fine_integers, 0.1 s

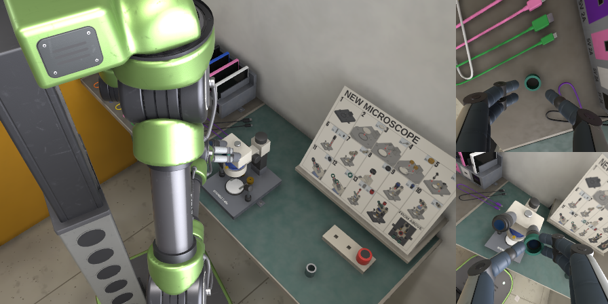R 271 12 1006, 71 18 -68, 60 -67 44, 21, tips 0 -19 143, 12 19 145, -12 20 146. L 302 467 773, -1 0 -100, 96 -27 -1, 42, tips 0 30 146, 12 -29 147, -12 -29 147. Base. Camera -59 -692 1991, 28 56 -78, 89 -45 0
27146,1207,100571,24678,11951,11709,2127,0,-1878,14334,1151,1896,14523,-1151,2023,14563,30156,46742,77262,-25062,-18907,110,4193,0,3009,14577,1152,-2895,14666,-1152,-2893,14667,0,0,0

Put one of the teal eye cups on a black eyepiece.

27768,1349,99826,24690,11984,11657,667,0,1509,12415,1151,-949,13156,-1151,-1178,13073,30220,46763,77225,-25056,-18902,150,4190,0,3018,14573,1151,-2948,14660,-1152,-2901,14660,9,28,6
